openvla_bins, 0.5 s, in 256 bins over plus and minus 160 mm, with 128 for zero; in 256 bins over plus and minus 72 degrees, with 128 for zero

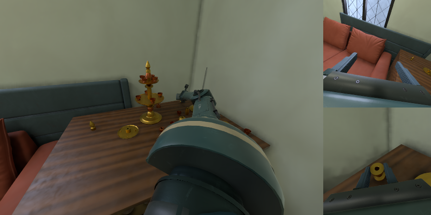R 185 -85 964, 12 -1 99, 99 5 -12, 37. L -528 187 -122, -61 -10 78, 77 -31 56, 110. Base. Head -66 29. Camera 443, 0 -88 -48

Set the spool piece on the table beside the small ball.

117 115 59 127 103 115 1 128 128 128 128 128 128 255 128 128 128 128 128
